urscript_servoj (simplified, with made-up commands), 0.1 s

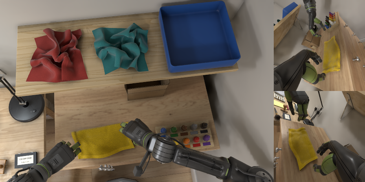R joints 44 63 -57 131 50 -56 28, 410 -162 107, 9 6 -99, 79 61 11, 39, tips 15 20 124, 24 73 125, 6 74 126, -10 41 66, -21 39 60. L joints 42 49 -57 133 44 -59 4, 396 77 111, 32 -3 -95, -40 90 -16, 38, tips 15 -20 124, 24 -74 125, 6 -73 125, -10 -40 66, -21 -39 60. Torso joints 469. Base. Camera 277 -144 1044, 31 -8 -95, -22 -98 1
right: servoj([0.7731, 1.1002, -0.9985, 2.2804, 0.8703, -0.9815, 0.4901])
right: rq_move(152)
right: set_thumb([0.015, 0.020, 0.124])
right: set_index([0.024, 0.073, 0.125])
right: set_middle([0.006, 0.074, 0.126])
right: set_ring([-0.010, 0.041, 0.066])
right: set_little([-0.021, 0.039, 0.060])
left: servoj([0.7247, 0.8614, -0.9990, 2.3187, 0.7604, -1.0281, 0.0671])
left: rq_move(154)
left: set_thumb([0.015, -0.020, 0.124])
left: set_index([0.024, -0.074, 0.125])
left: set_middle([0.006, -0.073, 0.125])
left: set_ring([-0.010, -0.040, 0.066])
left: set_little([-0.021, -0.039, 0.060])
set_torso([0.469])
set_base([0.000, 0.000, 0.0000])

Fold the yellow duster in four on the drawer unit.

right: servoj([0.7940, 1.0832, -1.0088, 2.2461, 0.9243, -0.9721, 0.4232])
right: rq_move(143)
right: set_thumb([0.015, 0.018, 0.124])
right: set_index([0.024, 0.075, 0.125])
right: set_middle([0.006, 0.076, 0.126])
right: set_ring([-0.010, 0.041, 0.065])
right: set_little([-0.021, 0.039, 0.059])
left: servoj([0.7475, 0.8369, -1.0112, 2.3029, 0.7847, -1.0460, 0.0460])
left: rq_move(144)
left: set_thumb([0.015, -0.018, 0.124])
left: set_index([0.024, -0.075, 0.125])
left: set_middle([0.006, -0.075, 0.125])
set_base([0.000, 0.000, -0.0002])
